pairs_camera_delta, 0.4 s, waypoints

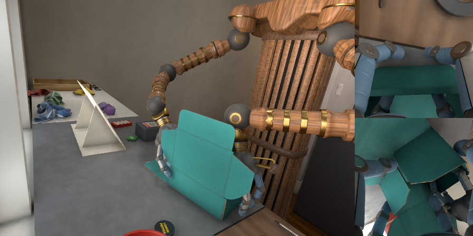R 24 189 791, 41 87 -29, 55 -49 -68, 93, tips 0 -53 179, 95 3 179, 0 60 179, -78 2 180. L 197 276 656, 4 99 12, 1 12 -99, 61, tips 0 37 179, 37 0 179, 0 -43 179, -37 0 178. Base. Camera 1323, 11 -95 -29

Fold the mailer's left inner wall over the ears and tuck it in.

R: position x=-2 y=+1 z=+1 rotation rx=+0.2 ry=+0.1 rz=+0.1 grip=+3 thumb thumb_x=+0 thumb_y=-3 thumb_z=+0 index index_x=+0 index_y=-1 index_z=+0 middle middle_x=+0 middle_y=+0 middle_z=+0 ring ring_x=+1 ring_y=-3 ring_z=-2 | L: position x=-2 y=-16 z=-5 rotation rx=+0.4 ry=-2.3 rz=+5.5 grip=+30 thumb thumb_x=+0 thumb_y=+16 thumb_z=+0 index index_x=+16 index_y=+0 index_z=+0 middle middle_x=+0 middle_y=-14 middle_z=+0 ring ring_x=-21 ring_y=+6 ring_z=-1 | base forward=+0 left=+0 turn_left=+0.0
